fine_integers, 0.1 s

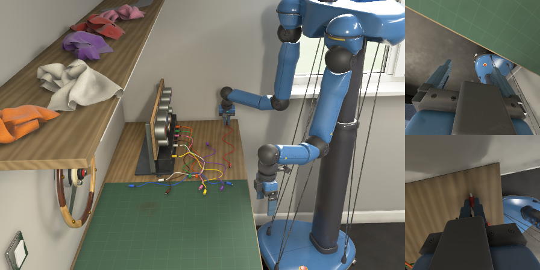R 290 -530 870, -8 -26 -96, -96 28 0, 11. L 439 386 982, 0 0 -100, 0 -100 0, 94. Base. Camera 968 1509 1958, -22 -85 -48, -96 27 -3
29021,-52992,86982,17399,-23284,2400,1060,43912,38630,98170,-31415,0,8,9400,0,0,0

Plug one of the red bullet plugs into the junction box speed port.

29215,-52208,89355,17921,-22922,2472,0,43923,38634,98164,-31417,0,4,9400,14,-6,1
